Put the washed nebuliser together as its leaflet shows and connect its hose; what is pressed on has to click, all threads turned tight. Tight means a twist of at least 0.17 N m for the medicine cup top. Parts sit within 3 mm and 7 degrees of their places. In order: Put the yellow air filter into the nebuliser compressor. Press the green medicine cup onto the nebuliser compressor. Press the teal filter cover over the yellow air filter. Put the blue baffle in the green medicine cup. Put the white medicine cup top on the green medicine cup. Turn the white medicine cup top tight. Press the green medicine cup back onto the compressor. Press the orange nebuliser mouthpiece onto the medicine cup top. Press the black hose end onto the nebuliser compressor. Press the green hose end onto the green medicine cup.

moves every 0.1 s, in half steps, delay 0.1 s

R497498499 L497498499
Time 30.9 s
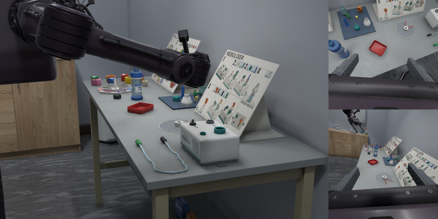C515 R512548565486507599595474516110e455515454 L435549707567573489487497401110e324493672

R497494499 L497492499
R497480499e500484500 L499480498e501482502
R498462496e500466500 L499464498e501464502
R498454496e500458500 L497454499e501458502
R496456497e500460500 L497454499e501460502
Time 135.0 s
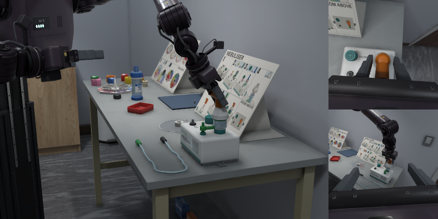C515 R456536509570507571570474433110e333501489 L544580569550585516531500405046e492487622

hold
hold
L490484498504504504500
L477472494513510512500
L444486499524524526500
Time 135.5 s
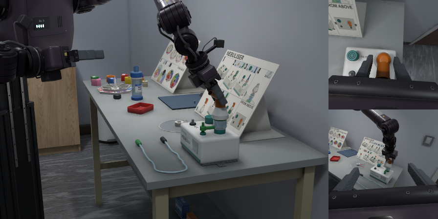C515 R456536509570507571570474433110e333501489 L542577568547586518527505404046e491486620

L412508511533536539500e478488466
L404528531534542545500e481486471
L409540546532546546485e492496488
L419548557528548546500
L424554563524550546500
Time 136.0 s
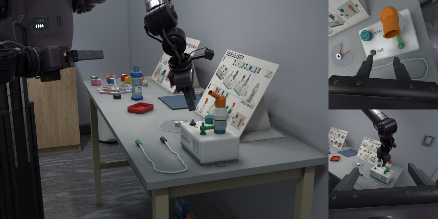C515 R455536509570507571570474433110e333501489 L518585576521593532479536409046e488484617

L429556563518550545500
L434556565515552542500
L440558567511552539500
L448558569507552537500
L461560574505554536500
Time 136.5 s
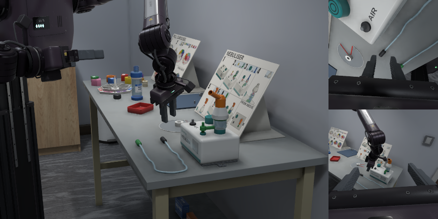C515 R455536509570507571570474433110e333501489 L501601593502592539426527438031e493489623

L474560572503554532500e516536528
L490548559502544526500e516536532
L505534545500532518500e513530525
L507516523500516509500e507518514
L502504508e501512502
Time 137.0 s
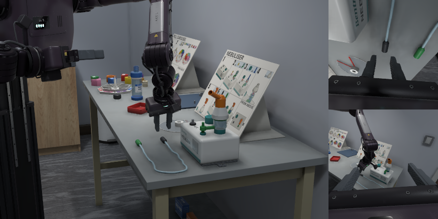C515 R456535509570507571570474433110e333501489 L499613607497592540405510469031e496496631

hold
L500496500499500498500
hold
L499502503
L499520503500502500500e499524494
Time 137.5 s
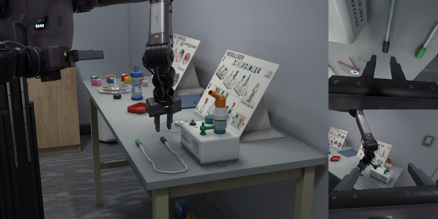C515 R456536509570507571570474433110e333501489 L499613607497592540405511469031e496496631

L500540500e501544493
L500546500e497548490
L499538503e495534491
L499520503
hold
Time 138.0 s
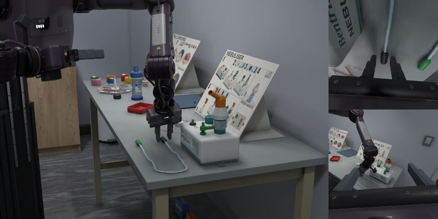C515 R456536509570507571570474433110e333501489 L499623607497591541405510470031e496505629

hold
L499498503499500498478
hold
hold
hold
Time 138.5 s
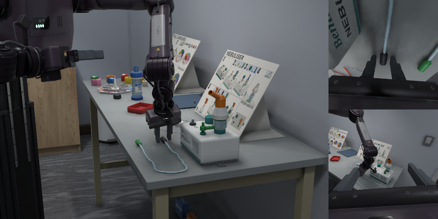C515 R456536509570507571570474433110e333501489 L499623607498591540405511470025e496505629

hold
hold
hold
hold
L501480502498498496500
